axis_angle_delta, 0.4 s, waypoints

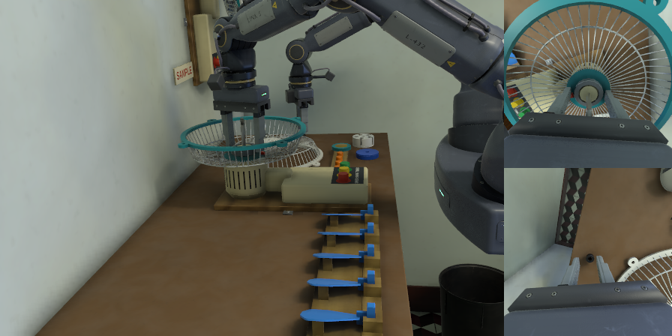R 508 -475 34, 0 0 -100, -35 93 0, 32. L 566 18 123, 0 0 -100, 93 -37 0, 64. Base. Camera 311 1009 407, 23 -92 -31, -97 -21 -8

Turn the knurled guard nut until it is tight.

right position: 0.0 0.0 0.0
left position: 0.0 0.0 0.0; rotation: -0.01 0.00 1.00 47.6
base: 0.0 0.0 0.0
